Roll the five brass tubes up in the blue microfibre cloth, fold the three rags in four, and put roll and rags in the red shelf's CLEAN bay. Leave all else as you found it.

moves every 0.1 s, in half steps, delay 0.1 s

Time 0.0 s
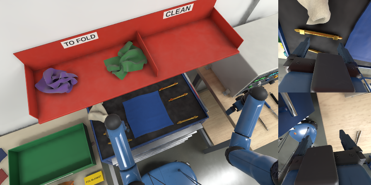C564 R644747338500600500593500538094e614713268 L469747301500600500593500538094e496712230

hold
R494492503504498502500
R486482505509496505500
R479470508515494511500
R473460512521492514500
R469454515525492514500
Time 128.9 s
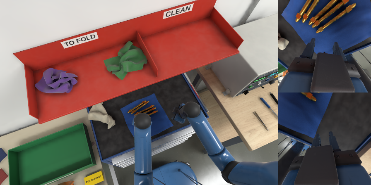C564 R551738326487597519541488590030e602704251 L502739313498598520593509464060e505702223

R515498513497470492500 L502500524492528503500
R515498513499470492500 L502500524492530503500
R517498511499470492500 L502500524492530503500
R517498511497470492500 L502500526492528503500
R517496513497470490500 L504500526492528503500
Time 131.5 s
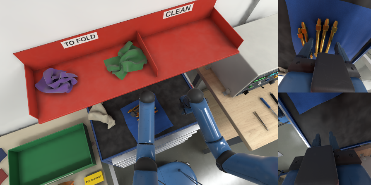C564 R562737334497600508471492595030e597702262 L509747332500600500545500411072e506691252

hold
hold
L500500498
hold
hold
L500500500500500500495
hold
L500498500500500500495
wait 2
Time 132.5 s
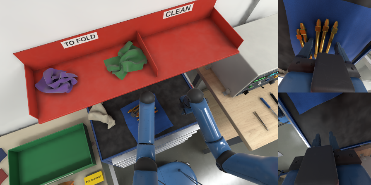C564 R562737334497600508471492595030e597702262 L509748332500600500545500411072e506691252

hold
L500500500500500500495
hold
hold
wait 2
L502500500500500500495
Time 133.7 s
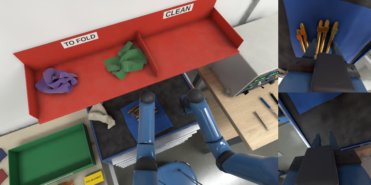C564 R562737334497600508471492595030e597702262 L509748332500600500545500411052e507691252

L500500500500500500495
hold
L500500500500500500495
hold
L500500500500500500495
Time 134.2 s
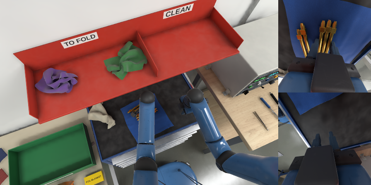C564 R562737334497600508471492595030e597702262 L509748332500600500545500411039e507691252

hold
L500500498500500500495
L500500498500500500504
hold
hold
L500498500
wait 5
L500498498
L499496494
L499496490
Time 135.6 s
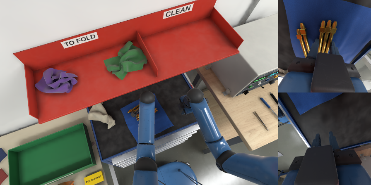C564 R562737334497600508471492595030e597702262 L509748332500600500545500411038e507691252

L497496484
L494498482
L497500484
L497502488
L497502492
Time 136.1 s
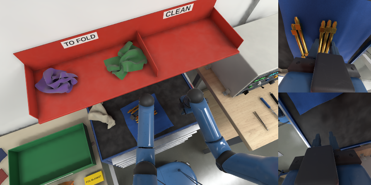C564 R562737334497600508471492595030e597702262 L508747328500600500545500411038e506693248

hold
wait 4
L500500500500498500514
L500500500500498500510
L500500500500500500500
hold
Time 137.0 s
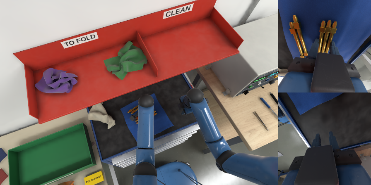C564 R562737334497600508471492595030e597702262 L507748327500600500546500411044e506694247

hold
hold
hold
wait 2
L502490498
L500480500
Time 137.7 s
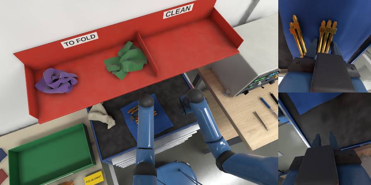C564 R562737334497600508471492595030e597702262 L507748327500600500546500411048e506694247

L493478509500498500500
L486478519500494500500
L477486530500490500500
L470494541500488500500
L468498545500486500500
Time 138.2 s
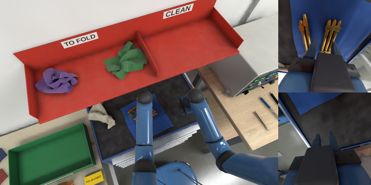C564 R562737334497600508471492595030e597702262 L505743331500600500550500413048e505691251

L468498543500486500500
L473498535500488500500
L480498526500492500500
L489498513500496500500
L496498504
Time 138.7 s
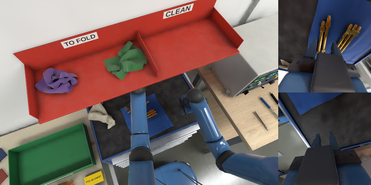C564 R562737334497600508471492595030e597702262 L497743342500600499559499419048e502684262

hold
hold
L500506500
L500512500502498500500
L500516500
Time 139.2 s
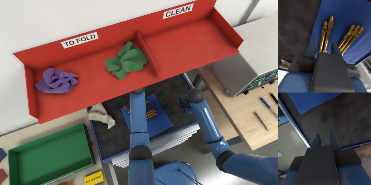C564 R562737334497600508471492595030e597702262 L496744342500600500560500420048e501684263

L500516500
L498514502
L498512502500500502500
L500508500
hold
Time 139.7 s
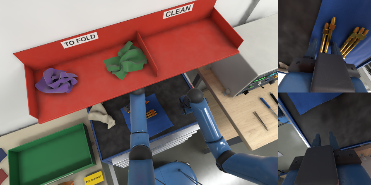C564 R562737334497600508471492595030e597702262 L496748343500600500560500420048e501683263

hold
hold
L500500500500500500493
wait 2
L500500498500500500493
hold
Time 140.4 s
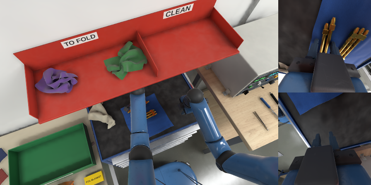C564 R562737334497600508471492595030e597702262 L496748343500600500560501420041e501683263

L500498500500500500493
hold
L500500500500500500493
hold
L500500500500500500493
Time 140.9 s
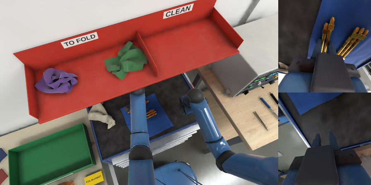C564 R562737334497600508471492595030e597702262 L496748343500600500560500420023e501684263

hold
hold
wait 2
L500490498
L502482496
L505478491500502500500
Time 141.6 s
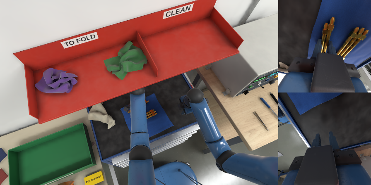C564 R562737334497600508471492595030e597702262 L496747342500600500560500420022e501684263

L513478483500504500500
L518486474500508500500
L521494470500510500500
L525498468500512498500
L525498468500512498500
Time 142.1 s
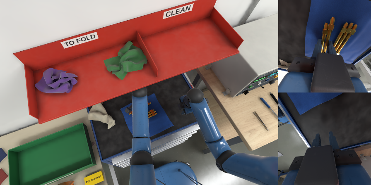C564 R562737334497600508471492595030e597702262 L500743337500600501556501417022e503688257

L523500468498512500500
L523500468498510500500
L520502474500508500500
L514504481500506500500
L509504487
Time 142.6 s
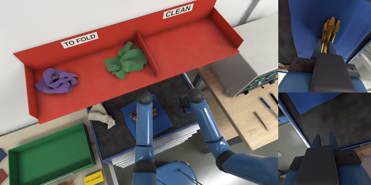C564 R562737334497600508471492595030e597702262 L506743329500600500547500412022e506693249

L506504495
hold
hold
hold
hold
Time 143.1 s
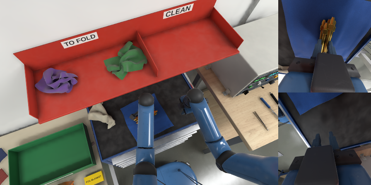C564 R562737334497600508471492595030e597702262 L507744327500600500546500411022e506694248

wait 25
L500500498
L500502498
hold
hold
hold
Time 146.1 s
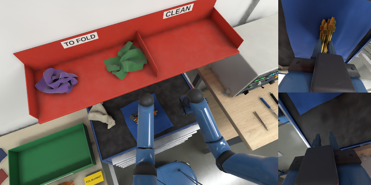C564 R562737334497600508471492595030e597702262 L507744327500600500546500411022e506694248

hold
hold
L500500500500500500515
L500500500500500500508
hold
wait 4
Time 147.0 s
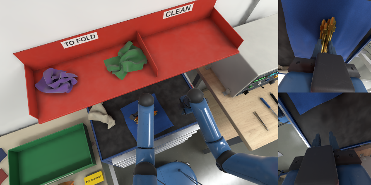C564 R562737334497600508471492595030e597702262 L507744327500600500546500411026e506694248

hold
hold
hold
R495500507500498500496 L500490498
R489502513500500500500 L500480500500498500503
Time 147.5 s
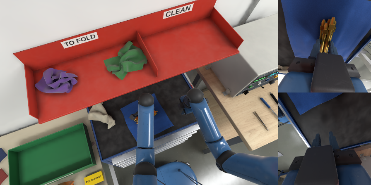C564 R562737334497600508471492595030e597702262 L507744327500600500546500411030e506694248

R482504520500508502500 L494478503502494500500
R476506526502514502506 L486480503504486500500
R475506530502520504514 L476488504504478500500
R473504533502526504500 L470496505506474499495
R473502533502530504495 L468498505508472499500
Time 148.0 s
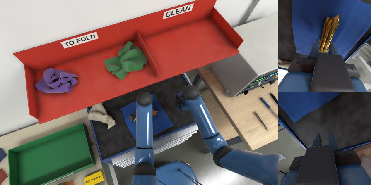C564 R557738340496600509481491598031e594701267 L505740328500600502555502416033e505694248

R473502531502530504492 L470498505506470501500
R475504530501528506500 L470498507506470501505
R475504530503528506500 L468498507508470499500
R475502532502530504500 L468498505508470499500
R473502531500530504500 L468498505506472501500
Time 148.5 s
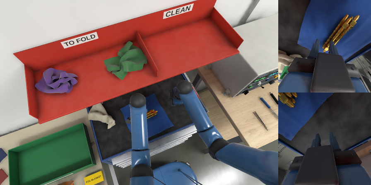C564 R549739349494599511509489599026e590698274 L496739329499600509576507436029e502695246

R473502531503528506493 L468500505506472501500
R473504531502528504500 L468500505506470499500
R474504526502528504500 L472500506506470499500
R474502520503526506500 L477500510508470499500
R473502512503524506500 L483500510506472499500
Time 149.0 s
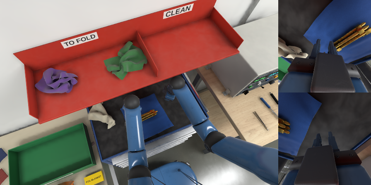C564 R542741358494599514537489592026e585695281 L487739331495599514591510460028e500695245

R473500508501522508500 L485502509506472497500
R472500506501522508500 L485502511506470497500
R472500506503524506500 L485504511506470497500
R472502506503524506500 L485504513506470497500
R472502504501522506500 L485502513506470495500
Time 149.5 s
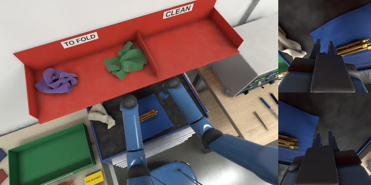C564 R534741361492598517558491581026e581692283 L483740334493598518599510488028e499694246

R470500505501522508500 L485502511508472495500
R472500506503522508500 L485502511506472497500
R472502506503522506500 L487504511506470497500
R472502504501522506500 L487502511506470497500
R472500506501522508500 L485502511506472497500
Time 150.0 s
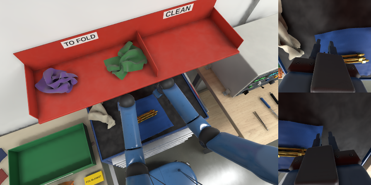C564 R526742362490597521574494566026e578691285 L478741338490597521598506518028e498694247

R472500506503522508500 L485502511506472497500
R472502506503522506500 L485504511506470497500
R474502506501522506500 L485502511508472497500
R478500506501520506500 L489502509506476497500
R484500503500514504500 L492502505504482498500
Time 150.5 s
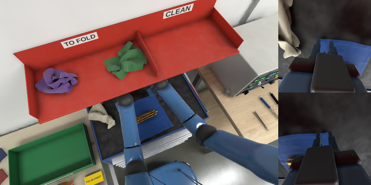C564 R518742364489596524587498549026e574688287 L474742341486596524590502544028e497692249

R492500501 L496500502
L498500500500498500500
R500498498
hold
hold
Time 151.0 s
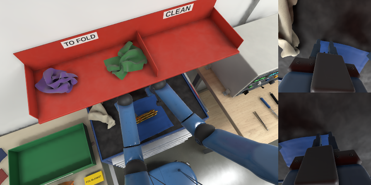C564 R516742365488596525590500543026e572687287 L473742342485596524586500552028e497692250

R500500500
R500506502 L500504502
R500514504500502500500 L500514504
R500520504 L501520506
R500520504 L501520508
R500516504 L501514506
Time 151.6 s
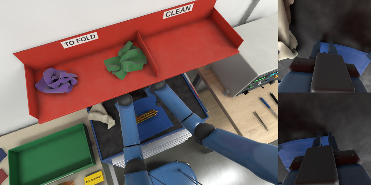C564 R516746365489596525591500542026e572687288 L473746343485596524586500552028e497692250

L500506502
hold
hold
hold
hold
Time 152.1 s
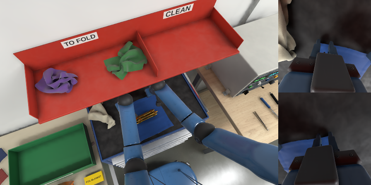C564 R516747366489596525591500542026e572686288 L473747343485596524586500552028e497691251

hold
hold
R500504500 L500502500
R500508500
R500510502 L500502500
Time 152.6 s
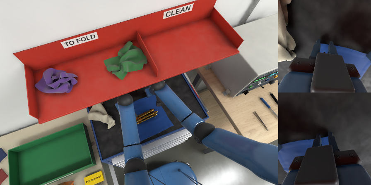C564 R516747366489596525591500542026e572686288 L473747344485596524586500552028e496691251

R500512502 L500504502
hold
hold
R500512502500500500500
hold
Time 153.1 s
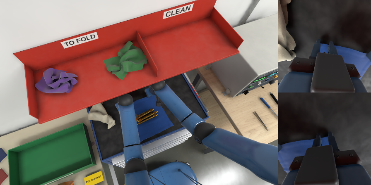C564 R516747366488596525591500542026e572686289 L473747343485596524586500552028e496691251

hold
R498512502500500500497 L500504502500500498497
R498512500 L502506504
R496510498 L503506506
R494512499 L505506506498500500497
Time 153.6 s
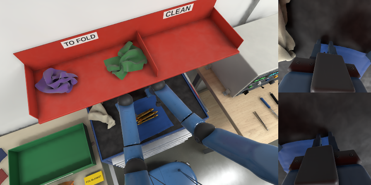C564 R516747366488596526591500542023e572686289 L474747344486596524586499552025e496691251

R494512499500500500497 L505506506
R494512499 L505506506500500500497
R494512499498500500497 L505506506
R494510497 L505506506500500500497
R496512498498500500497 L505506506
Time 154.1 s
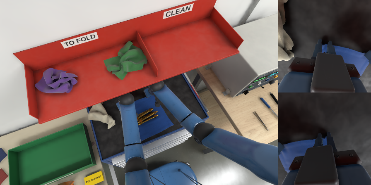C564 R514747366488596526590500543017e571686289 L475747344486596524586500552018e497691252

L502506504500500500497
R500512500500502500497
L500508502500500498497
R500512500500500500497
L498508502500500500497
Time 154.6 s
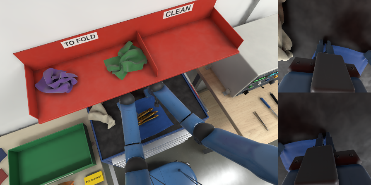C564 R514747365488596526591500542010e571686288 L475748345486596524586499552012e497690252

R500512500498500498497
L498508502498500500497
hold
hold
R504500496500498502497 L502494498502500502497
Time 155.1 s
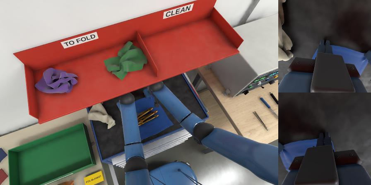C564 R514747365488596526591500542006e570686289 L475748345486596524586500552006e497690253

R505486491502496502500 L503480494504502502500
R509474487508496501500 L505468488508506503500
R510464479514496503500 L508462479513510507500
R512464473518494504500 L512464473515512509500
R511466471520492502504 L511466471517514511504
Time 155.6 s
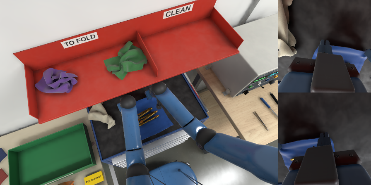C564 R515742362485594532589498545003e575691282 L477741342484594532588499547004e499694246

R511472471520492502500 L511470471519516510500
R512476473520492500500 L512476473517516511500
R511480471520490498500 L514480473513516513500
R513482469518488498500 L513484469511516513500
R515486465516488499500 L515488465509514513500
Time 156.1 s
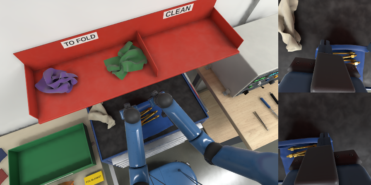C564 R519734353481586548585490552003e583698269 L480733333481585548594503533004e502701230

R513490463516488499500 L515488465509512513500
R515494463516490499500 L515492463509510513500
R515498463516490499500 L515498463511508511500
R515504463514492499500 L515504465511506509500
R515508463514494499500 L515506465509506509500
